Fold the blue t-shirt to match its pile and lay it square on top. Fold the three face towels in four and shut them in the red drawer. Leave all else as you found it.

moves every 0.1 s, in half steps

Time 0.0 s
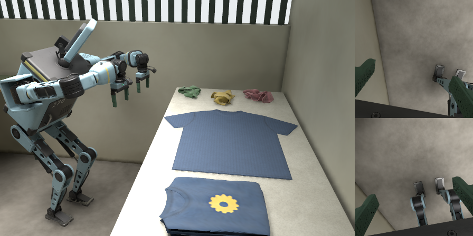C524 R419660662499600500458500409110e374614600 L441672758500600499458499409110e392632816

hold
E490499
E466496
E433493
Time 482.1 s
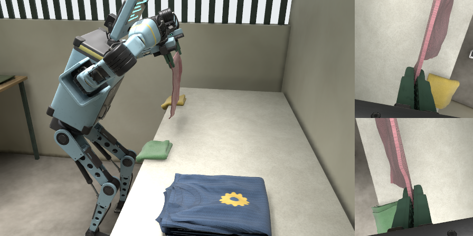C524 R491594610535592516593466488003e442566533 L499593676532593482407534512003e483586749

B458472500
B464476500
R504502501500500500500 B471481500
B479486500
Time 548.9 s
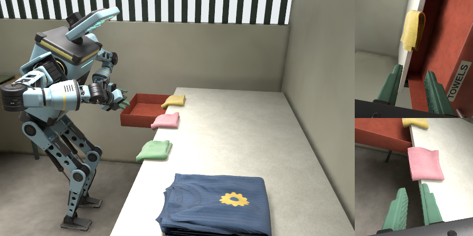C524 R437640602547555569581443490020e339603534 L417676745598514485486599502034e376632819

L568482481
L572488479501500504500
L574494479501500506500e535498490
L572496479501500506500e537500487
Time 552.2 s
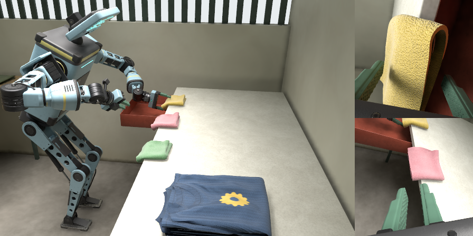C524 R437640602547555569581443490020e339603534 L489686727596524486476597503086e408639797

L528502496
L522500497
L514500498
hold
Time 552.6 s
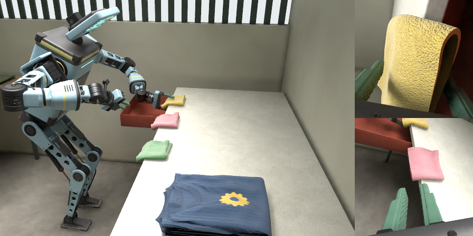C524 R437640602547555569581443490020e339603534 L494686726596524486476597503086e410639795

L500500500502500500500
hold
hold
L500494502
L498490502
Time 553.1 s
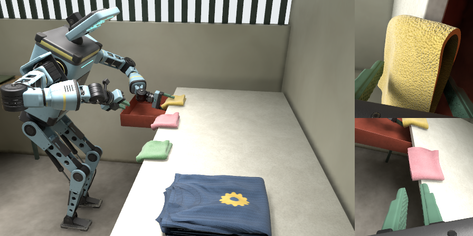C524 R437640602547555569581443490020e339603534 L494686726596524486476597504086e410639795

L494488501
L488488500
L482486502
L478484505
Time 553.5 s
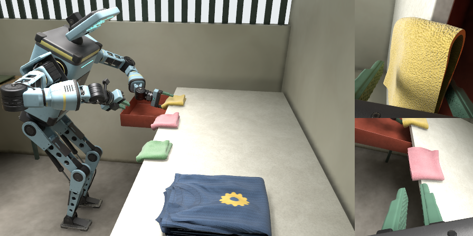C524 R437640602547555569581443490020e339603534 L492683726596524486476597504086e409638797

L478482505
L482480502
L488476502
L492474501e501482510
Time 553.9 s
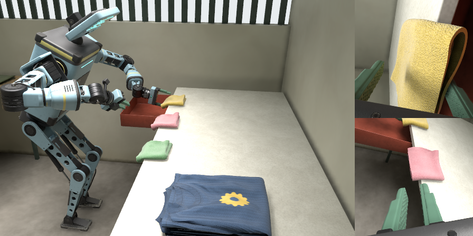C524 R437640602547555569581443490020e339603534 L488679727596524486476597504086e407636800

L498478500
L504482499
L508484499
L506488499
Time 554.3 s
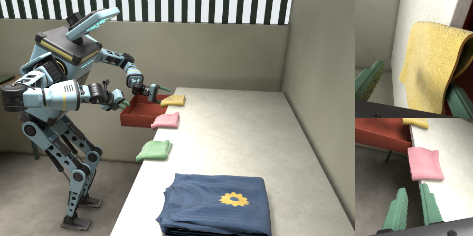C524 R437640602547555569581443490020e339603534 L488674727596524486476597504086e408633801

L504494499
hold
hold
hold
